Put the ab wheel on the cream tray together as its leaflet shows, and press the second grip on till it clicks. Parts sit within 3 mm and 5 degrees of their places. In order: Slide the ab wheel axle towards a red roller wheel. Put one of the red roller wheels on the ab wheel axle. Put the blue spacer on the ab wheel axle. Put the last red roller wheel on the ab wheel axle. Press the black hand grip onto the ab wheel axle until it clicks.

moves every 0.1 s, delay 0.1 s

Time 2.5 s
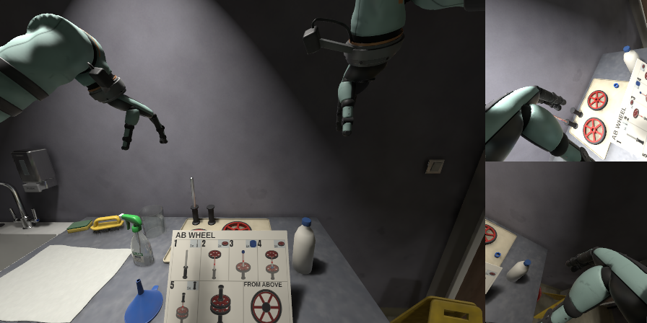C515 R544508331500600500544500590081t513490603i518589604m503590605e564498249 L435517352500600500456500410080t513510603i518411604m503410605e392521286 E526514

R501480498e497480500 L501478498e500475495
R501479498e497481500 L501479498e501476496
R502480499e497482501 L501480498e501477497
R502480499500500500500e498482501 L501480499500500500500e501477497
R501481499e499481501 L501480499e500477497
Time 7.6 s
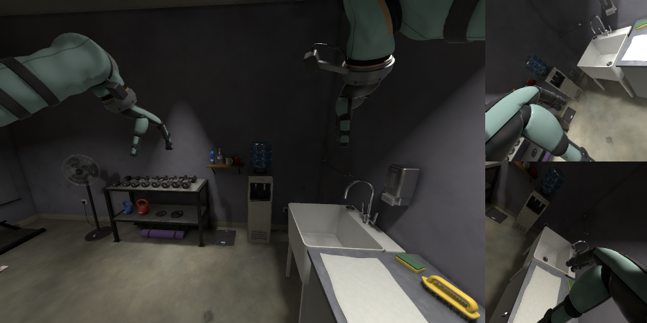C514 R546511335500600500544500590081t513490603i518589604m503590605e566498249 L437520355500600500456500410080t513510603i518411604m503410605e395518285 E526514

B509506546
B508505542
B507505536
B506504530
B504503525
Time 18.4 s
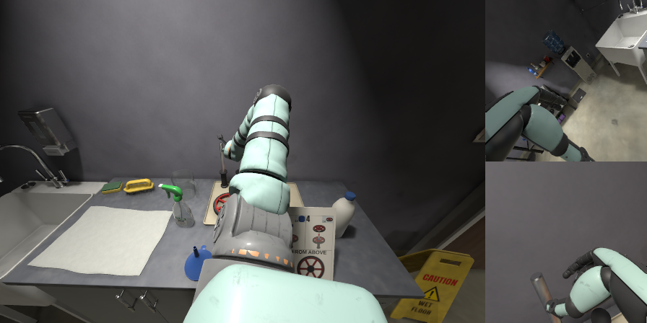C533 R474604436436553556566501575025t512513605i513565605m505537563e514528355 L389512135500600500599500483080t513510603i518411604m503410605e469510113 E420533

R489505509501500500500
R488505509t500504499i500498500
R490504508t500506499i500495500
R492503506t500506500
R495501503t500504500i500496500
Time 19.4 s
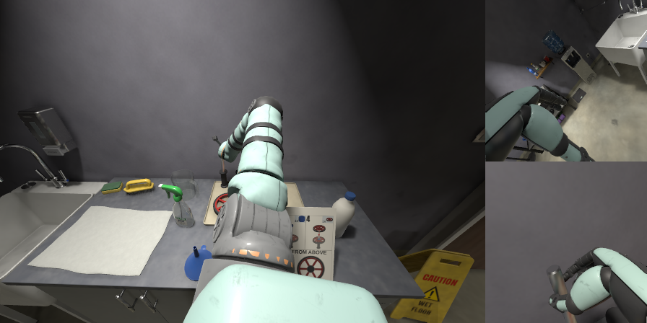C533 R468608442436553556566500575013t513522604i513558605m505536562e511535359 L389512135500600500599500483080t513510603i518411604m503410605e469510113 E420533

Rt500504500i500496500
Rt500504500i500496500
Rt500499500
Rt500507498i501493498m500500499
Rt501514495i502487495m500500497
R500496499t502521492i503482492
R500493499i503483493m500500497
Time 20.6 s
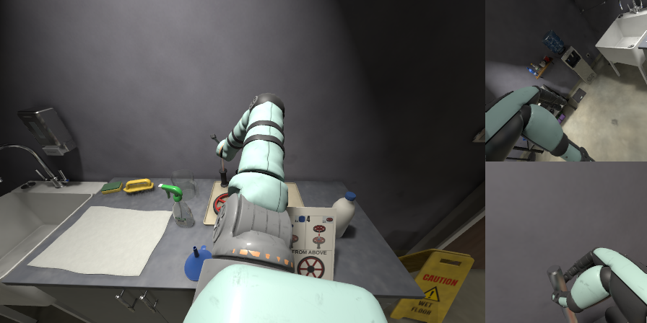C533 R466606440437553557567500574005t512527604i513552605m505537557e512533357 L389512135500600500599500483080t513510603i518411604m503410605e469510113 E420533

R493497487500502500500m500500498
R493498487500502500500
R493499488
R495501492501501500500m500501498
R497501495
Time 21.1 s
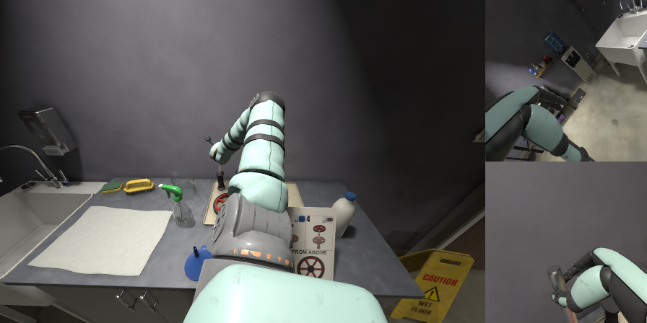C533 R463606433439553559570500572005t512527604i513552605m505537555e512532357 L389512135500600500599500483080t513510603i518411604m503410605e469510113 E420533

R499500497
hold
hold
hold
R500498498
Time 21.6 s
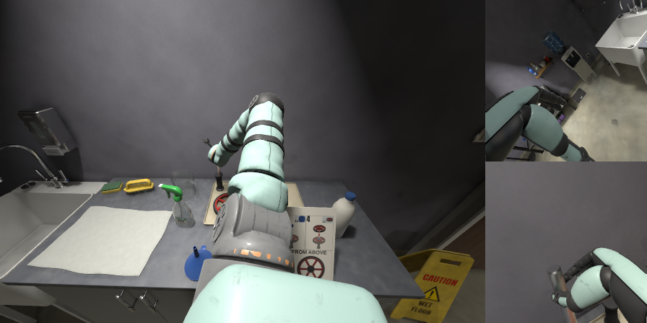C533 R462607432439553560570500571006t512527604i513552605m505538553e511533357 L389512135500600500599500483080t513510603i518411604m503410605e469510113 E420533

R500499497
R500500497
R500501497
R500501498
R500500498
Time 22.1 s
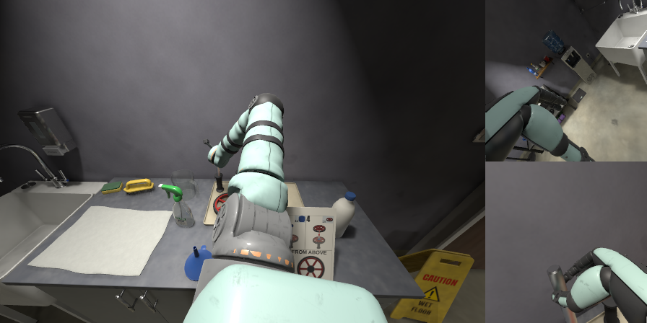C533 R462608432439553560570500571006t512527604i513552605m505538553e511534358 L389512135500600500599500483080t513510603i518411604m503410605e469510113 E420533

hold
R500499499t502514495i502486495
Rt501505499i501495499
Rt500499500i500501500
Rt500499500i500501500
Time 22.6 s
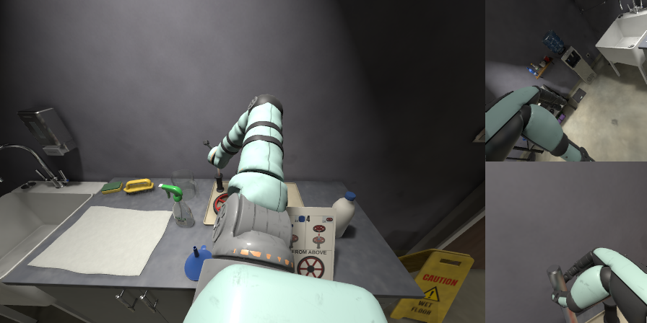C533 R461608432439553560570500571006t513527604i513553605m505538553e511534358 L389512135500600500599500483080t513510603i518411604m503410605e469510113 E420533

Rt500498500i500502500
Rt500498500i500502500
Rt500493500i500506500m500500501
Rt500489500i500510500m500499505
Rm500500505
Rm500500505
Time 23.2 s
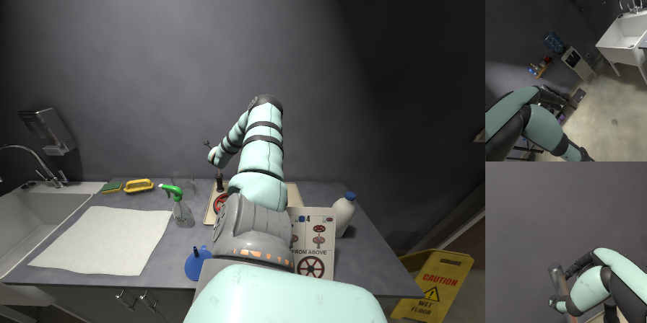C533 R461608432439553560570500571019t512518604i513562605m505537556e511534358 L389512135500600500599500483080t513510603i518411604m503410605e469510113 E420533

Rm500500505
hold
Rm500499503
hold
Rm500500501
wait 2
R504498495
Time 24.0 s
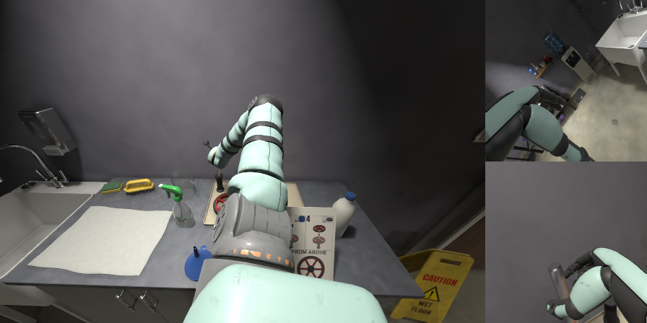C533 R461608432439553560570500571025t512514604i513565605m505537562e511534358 L389512135500600500599500483080t513510603i518411604m503410605e469510113 E420533

R509498491t500497500i500503500
R513498487t500492500i500507500
R515500484499498500500
R513506485500494499500
R510513487500491499500
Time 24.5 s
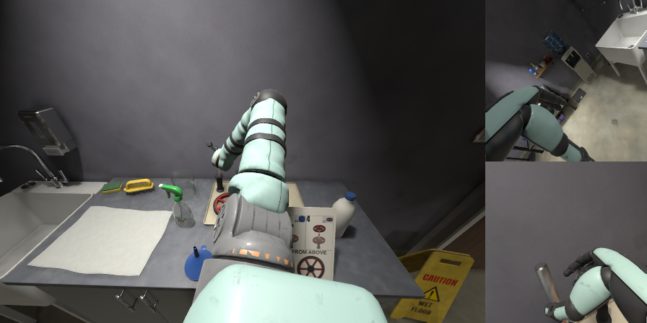C533 R466609426439553559569500572033t512508604i513571605m505537562e513530356 L389512135500600500599500483080t513510603i518411604m503410605e470510113 E420533

R509520487499487498500
R507523488499484498500
R507523489500483497500
R506522490500482497500
R505520490499482498500
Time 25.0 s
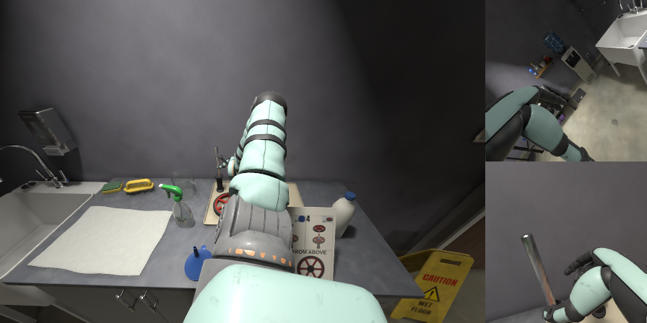C533 R471620419428556542549498587036t512506604i513572605m505537562e513533357 L389512135500600500599500483080t513510603i518411604m503410605e469510113 E420533

R505520490499483498500
R505519491500483497500
R505519491500482497500
R504519492499482498500
R504520492499483498500
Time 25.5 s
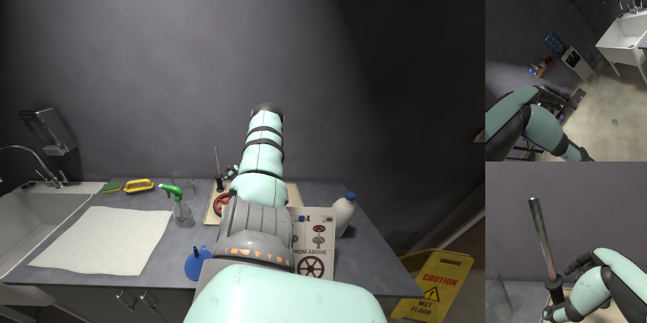C533 R473632414421560516517497598036t512506604i513572605m505537562e512541360 L389512135500600500599500483080t513510603i518411604m503410605e469510113 E420533

R504520492500483497500
R504519492500483497500e495520504
R504520491500483497500
R502520491500483498500
R504522490499483497500
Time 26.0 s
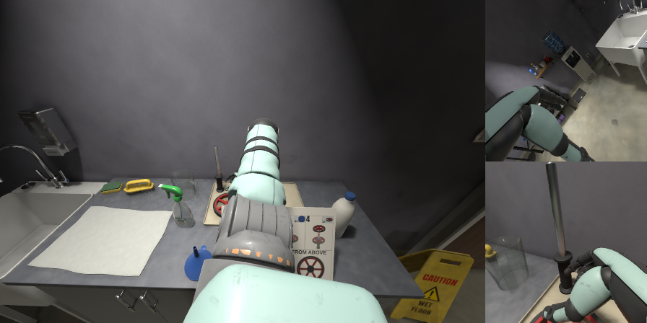C533 R475644408423563489484498599036t512506604i513572605m505537562e510552362 L389512135500600500599500483080t513510603i518411604m503410605e469510113 E420533

R504523490499483497500
R504523490500485498500
R504521491500487498500
R503515492500491498500
R501509494500495499500
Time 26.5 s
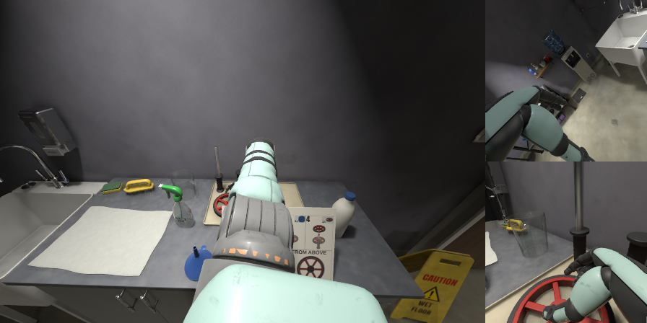C533 R478657403433566466455500589036t512506604i513572605m505537562e509568362 L389512135500600500599500483080t513510603i518411604m503410605e469510113 E420533

R500504497
R500500499501499500500
hold
hold
R499504500
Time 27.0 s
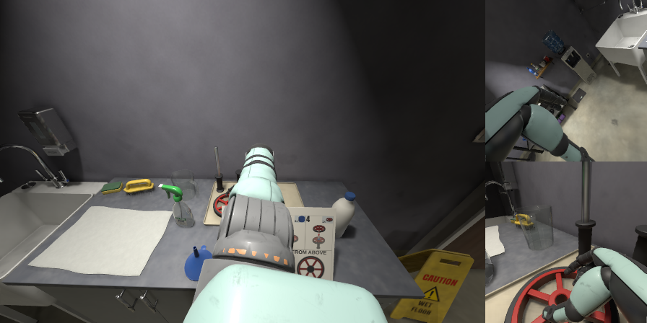C533 R478660401435567463450500587036t512506604i513572605m505537562e509572362 L389512135500600500599500483080t513510603i518411604m503410605e469510113 E420533

R499510500
R499513500
R499514500t501504500i500497500
R500513500t501506500i500494500
R500510499t500506500
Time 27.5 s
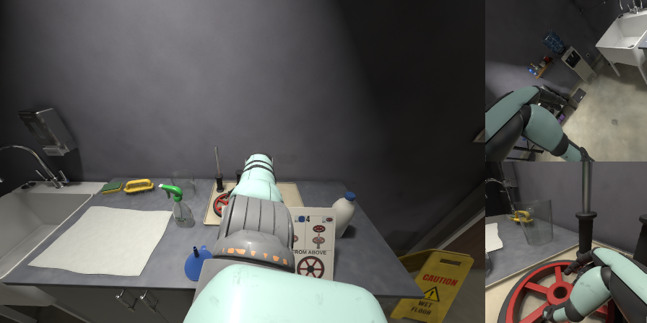C533 R478666401435566463450500587036t512506604i513572605m505537562e509578360 L389512135500600500599500483080t513510603i518411604m503410605e469510113 E420533

Rt500505500i500495500
R500500499t500504500i500495500
Rt500504500i500495500
Rt500504500i500501500
Rt500502500i500497500
R500498500500500499500t500510499i501489498m500500498
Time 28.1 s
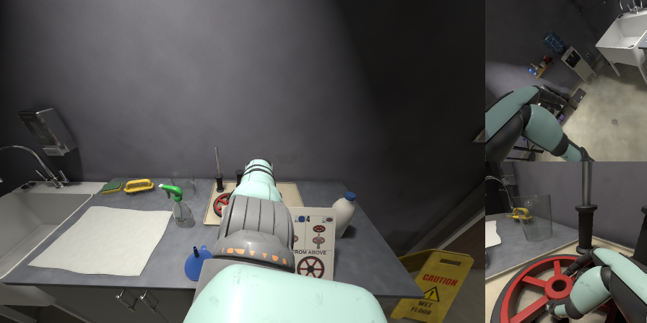C533 R478669401435567463450500587025t513513604i513566605m505537562e509582359 L389512135500600500599500483080t513510603i518411604m503410605e469510113 E420533

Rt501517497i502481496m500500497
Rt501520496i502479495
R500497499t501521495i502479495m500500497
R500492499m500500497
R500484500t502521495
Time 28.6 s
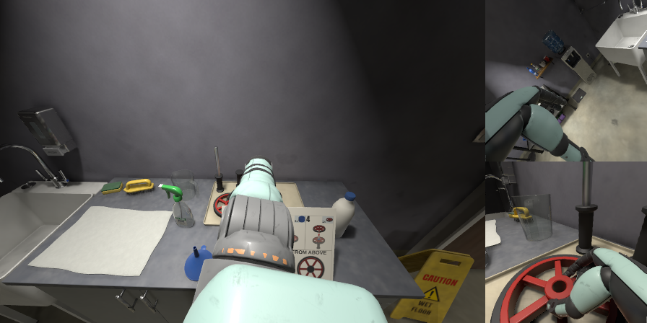C533 R478669401436567463450501587023t512515604i512563605m505537559e509581359 L389512135500600500599500483080t513510603i518411604m503410605e469510113 E420533

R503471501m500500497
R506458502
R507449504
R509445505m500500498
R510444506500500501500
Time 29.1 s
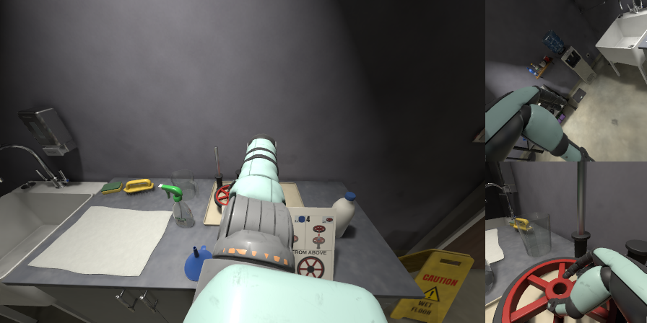C533 R480649403436568463451500587017t512518604i512559604m505537555e511563362 L389512135500600500599500483080t513510603i518411604m503410605e469510113 E420533

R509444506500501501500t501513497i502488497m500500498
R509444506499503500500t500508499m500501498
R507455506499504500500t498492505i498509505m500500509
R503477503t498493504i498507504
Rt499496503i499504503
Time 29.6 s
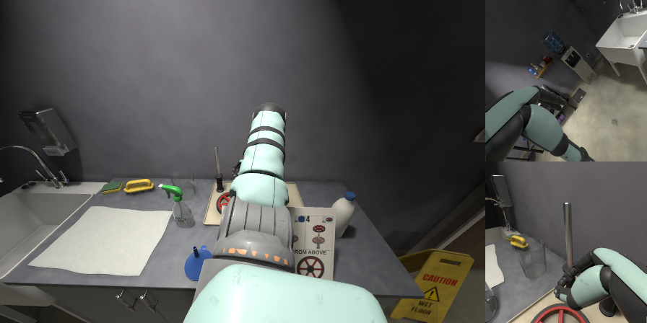C533 R485623407434567467455500589000t513532603i514547604m506536557e514539359 L389512135500600500599500483080t513510603i518411604m503410605e469510113 E420533

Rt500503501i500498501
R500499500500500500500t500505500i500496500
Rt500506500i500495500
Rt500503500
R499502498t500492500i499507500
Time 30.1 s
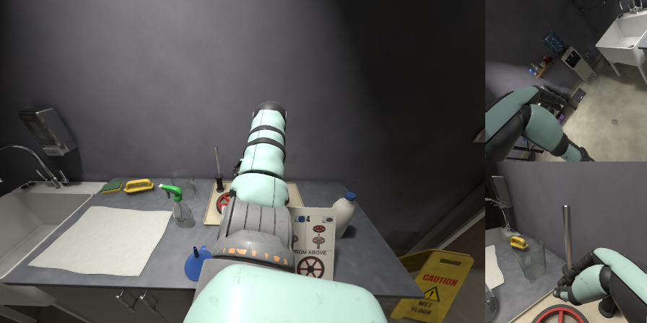C533 R485623407434567467455500589000t513534605i514546606m505537563e514538359 L389512135500600500599500483080t513510603i518411604m503410605e469510113 E420533

R498509498500501499500t500485500i499514500
R497521497501504497500t500481500i499519500
R497533496502506496500t500480500i500520500
R496543495503509494500t500484500i500515500
R495548494503511492500
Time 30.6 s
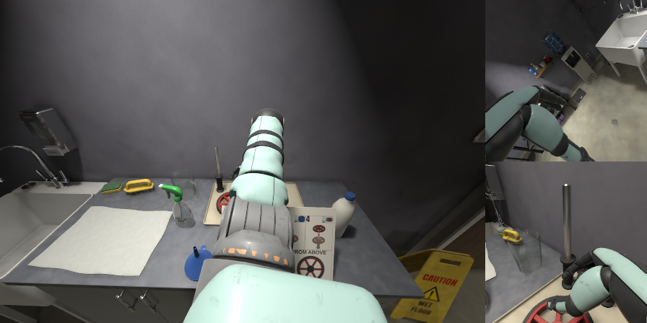C533 R484635406435571472461500592025t513514605i513566606m505537563e513543360 L389512135500600500599500483080t513510603i518411604m503410605e469510113 E420533

R495548494502510493500
R495543494502509494500
R496532495502506495500
R498521497502504497500
R499510498501502498500
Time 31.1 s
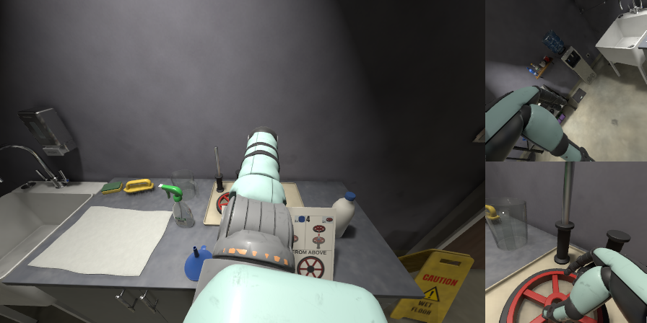C533 R482658404440578484475500597036t513506605i513572606m505537563e511558362 L389512135500600500599500483080t513510603i518411604m503410605e469510113 E420533

hold
hold
hold
R500504499
R501510499
R501513500
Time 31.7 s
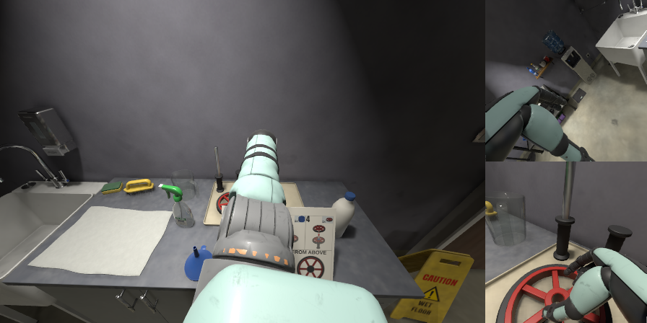C533 R482661403440579485477500597036t513506605i513572606m505537563e510561363 L389512135500600500599500483080t513510603i518411604m503410605e469510113 E420533

R500514499t500501500
R500512499501500500500t500503500i500498500
R500509500
R499505499t500503500
Rt500503500i500497500
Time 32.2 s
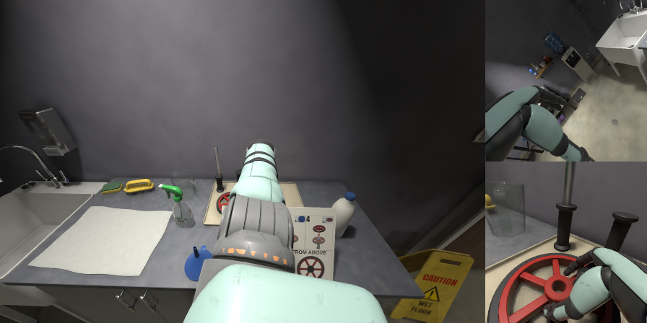C533 R482669403440579486476500597033t513508605i513571606m505537563e510568362 L389512135500600500599500483080t513510603i518411604m503410605e469510113 E420533

hold
R500498500t500503500i500497500
Rt500503500i500496500
Rt500504500i500495500
Rt500504500i500494500
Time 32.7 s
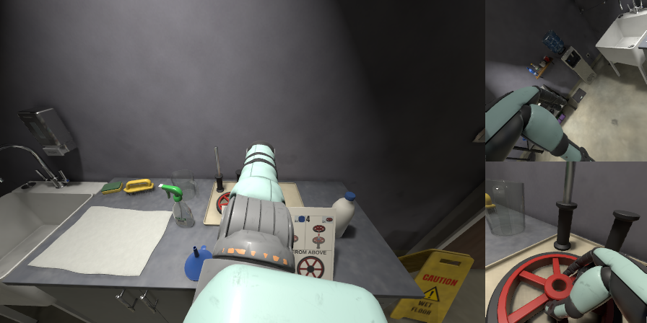C533 R482669403440579486476500597027t513512605i513566606m505537563e510569362 L389512135500600500599500483080t513510603i518411604m503410605e469510113 E420533

Rt500504500i500499500
Rt500505499i501494499m500500499
Rt501514498i502485497m500500497
Rt501522495i502476494
Rt502523494i503476493m500500497
Rt501518496i502481495m500500497
R500498499t501511498i502488498
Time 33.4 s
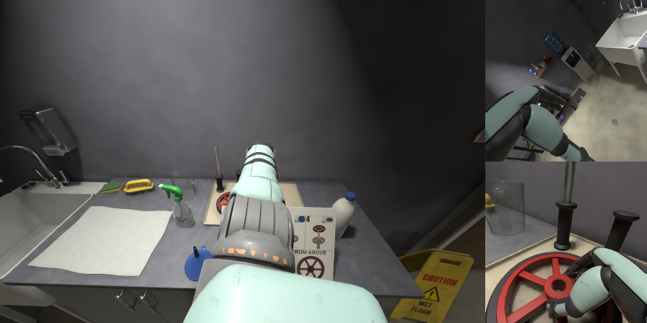C533 R482669403440579486476500597023t513515605i512563605m505537560e510569362 L389512135500600500599500483080t513510603i518411604m503410605e469510113 E420533

R500493499m500500497
R500486499
R502476502m500500497
R504467505500501501500t501513498
R506458508500502501500t501516497i501485497m500500498
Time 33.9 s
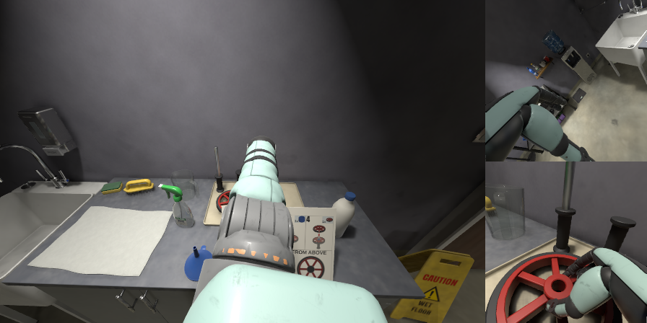C533 R482664404440579486477500597024t513514605i513563606m506537556e510564362 L389512135500600500599500483080t513510603i518411604m503410605e469510113 E420533

R509452511500503500500t502518496i502483496m500500498
R510449513500503500500t503520496i502480495m500501498
R510448514499503500500t503522495i503478494
R510448514499503500500t503524494i503476493
R510449513500503500500
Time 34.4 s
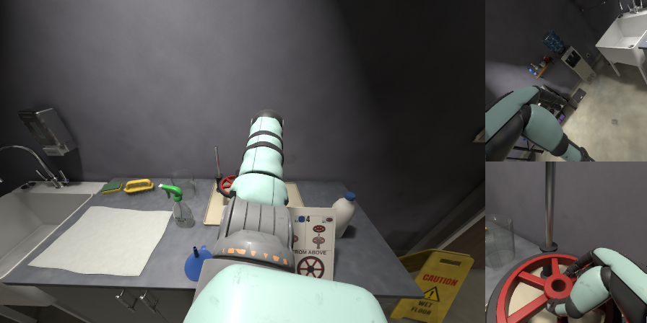C533 R487639410440579489482500598023t513514605i513563606m506538553e513542360 L389512135500600500599500483080t513510603i518411604m503410605e469510113 E420533

R510449513500503500500i502476493
R509449514500504501500e505469486
R507449515500504501500e505472485
R505449516500504500500
R500450518500504500500
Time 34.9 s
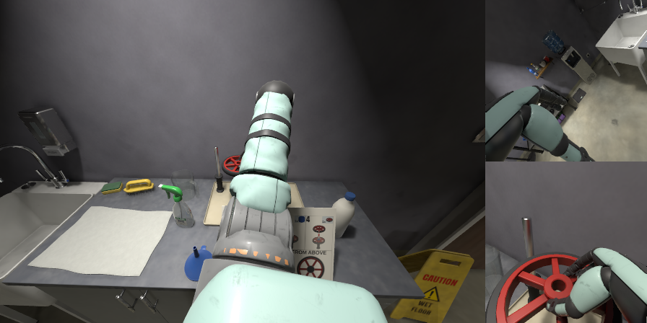C533 R492612419438579493489500599023t513515605i513562605m506538553e515524353 L389513135500600500599500483080t513510603i518411604m503410605e469510113 E420533

R493451519500504500500
R484458519500503500500
R475466518500503501500
R464479514501503501500
R456491509501503500500
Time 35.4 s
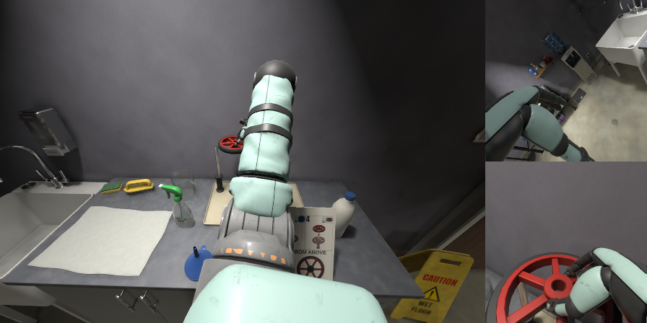C533 R486589429438579497496501600023t513515605i512562605m506538553e512515348 L389512135500600500599500483080t513510603i518411604m503410605e469510113 E420533

R455498505500503500500
R459503503500502500500
R470504501
R482502500501501501500
R492500499
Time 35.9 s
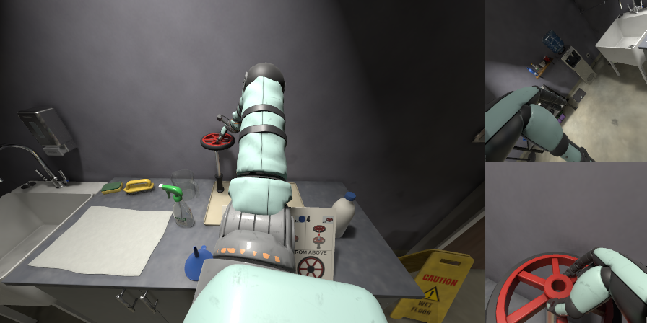C533 R465589433439579500500500600023t513515605i512562605m506538553e507517349 L389512135500600500599500483080t513510603i518411604m503410605e470510113 E420533

hold
R501498499500500500500
hold
hold
hold
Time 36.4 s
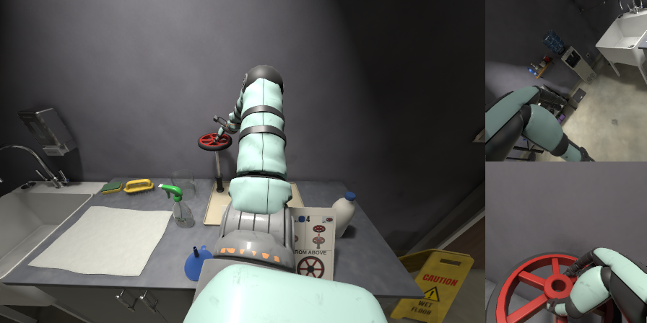C533 R462590433438578501501500600023t513515605i512562605m506538553e507518350 L389512135500600500599500483080t513510603i518411604m503410605e469510113 E420533

hold
R501503498
R501508498
R501510499
R501510499
R500508499
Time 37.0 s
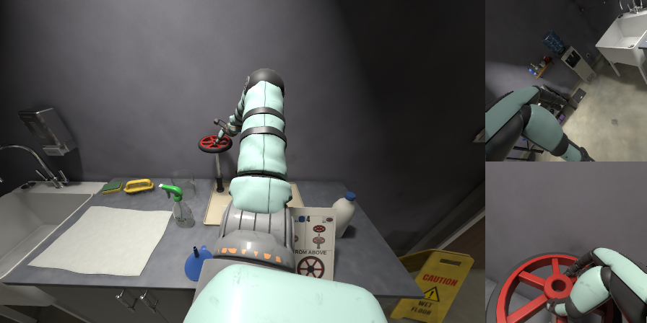C533 R462593433438578501501500600023t513515605i512562605m506538553e508520351 L389512135500600500599500483080t513510603i518411604m503410605e469510113 E420533

R500506499
R500503498
R500499498
hold
hold
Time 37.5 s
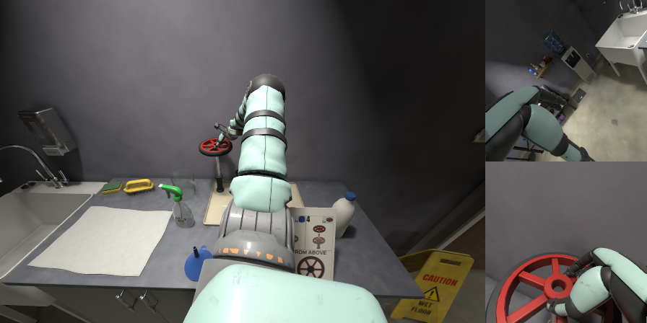C533 R462597433438578501501500600023t513515605i512562605m506538553e509522353 L389512135500600500599500483080t513510603i518411604m503410605e469510113 E420533

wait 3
R501497498
hold
hold
R500497499
R500498499
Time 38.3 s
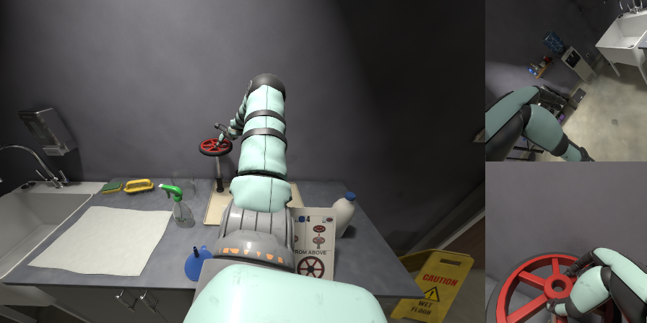C533 R463597433438578501501500600023t513515605i512562605m506538553e509522352 L389512135500600500599500483080t513510603i518411604m503410605e469510113 E420533

R500503499
R500509499
R500519499
R500527499
R501533499
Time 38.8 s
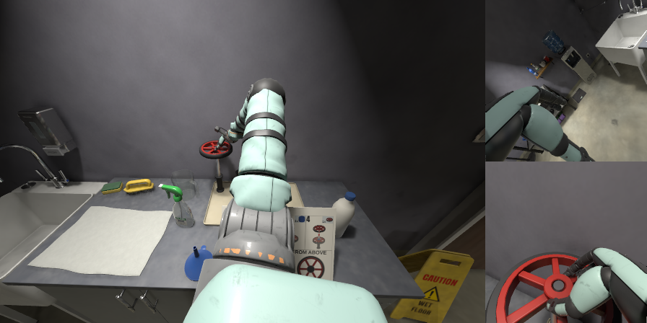C533 R462602433438578501501500600023t513515605i512562605m506538553e510526354 L389512135500600500599500483080t513510603i518411604m503410605e469510113 E420533

R501536499
R500536499
R500536499
R500536499
R500535499
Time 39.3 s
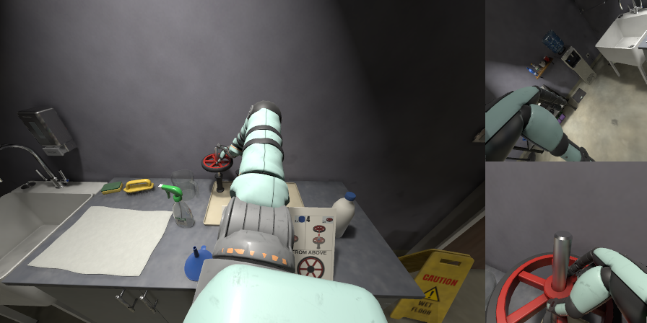C533 R462623433438578500501500600023t513515605i512562605m506538553e510540360 L389512135500600500599500483080t513510603i518411604m503410605e469510113 E420533

R500530499
R501524499
R501515499
R500508499t501519496i502482496
R500502499t501506499i501494499
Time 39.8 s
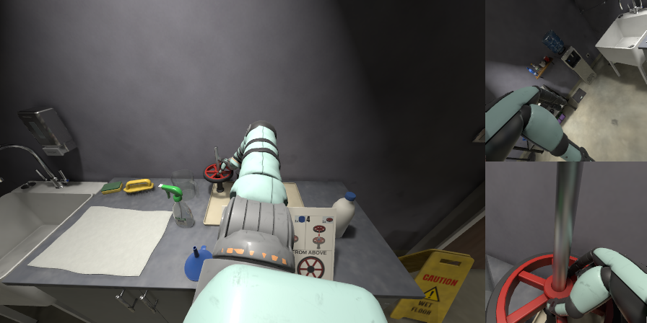C533 R462639433438578500501500600023t513515605i512562605m506538553e509554362 L389512135500600500599500483080t513510603i518411604m503410605e469510113 E420533

R500499499t500499500i500501500
Rt500499500i500501500
Rt500498500i500502500
Rt500498500i500502500
Rt500495500i500505500m500500501
Rt500493500i500508500m500499505
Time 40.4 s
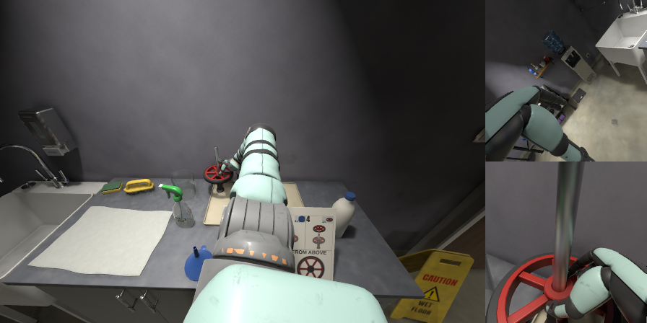C533 R462640433438578501501500600028t513512605i512566606m506538553e509555363 L389512135500600500599500483080t513510603i518411604m503410605e469510113 E420533

Ri500506500m500498506
Rt500497500m500499506
R501498499m500500505
R504493499
R507487499m500500503
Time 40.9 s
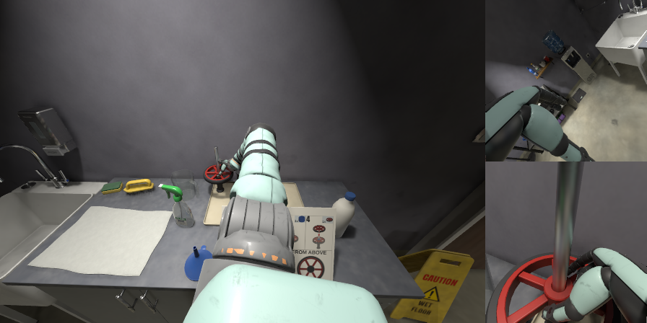C533 R462640433438578501501500600036t512506605i512572606m506536560e509555363 L389512135500600500599500483080t513510603i518411604m503410605e469510113 E420533

R513478499
R518471498500501500500t500502500i500499500
R520470496500506500500t500504500i500496500
R522473494500511500500t500504500
R525479491501514500500t500502500i500499500
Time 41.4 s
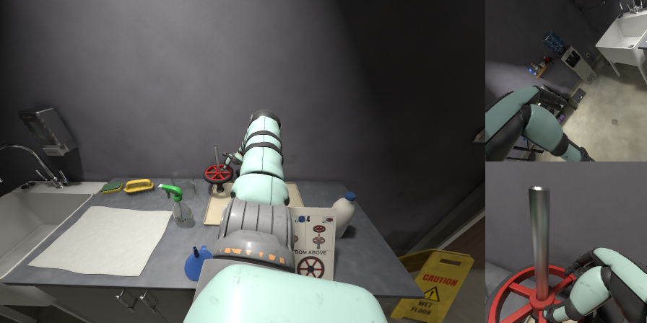C533 R470629433438578504505499600035t513507605i512572606m505536563e511543360 L389512135500600500599500483080t513510603i518411604m503410605e469510113 E420533

R528486488502517501500t501510499i501491499m500500498
R530494486501518501500t500501500i500498500m499500500
R529501485501518500500t500511499i501489499m500500498
R526505484501519500500t500497500i500504500m500500501
R525507485502519500500t500497500
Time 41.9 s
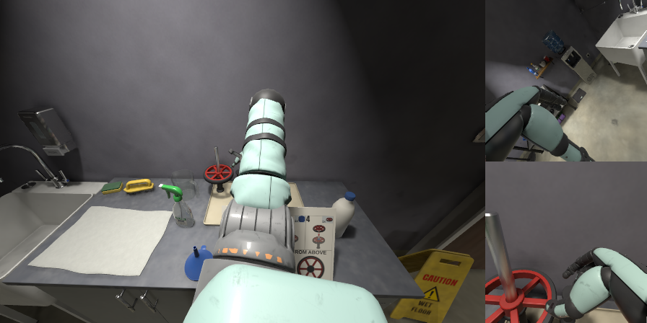C533 R486623428441577525536497593025t513513604i513565605m505536562e511530357 L389512135500600500599500483080t513510603i518411604m503410605e469510113 E420533

R524510485502519500500
R522510485501519500500
R521510485501519500500
R520511486501519500500
R520511487501519500500
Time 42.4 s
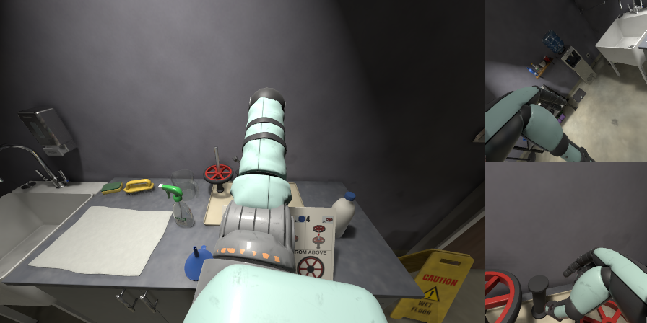C533 R499628420454576546566495575029t513511604i513568605m505536562e511530357 L389512135500600500599500483080t513510603i518411604m503410605e469510113 E420533

R520511487502519500500
R519511487502518500500
R518511488501518500500
R518511488501519500500
R518511488502519500500
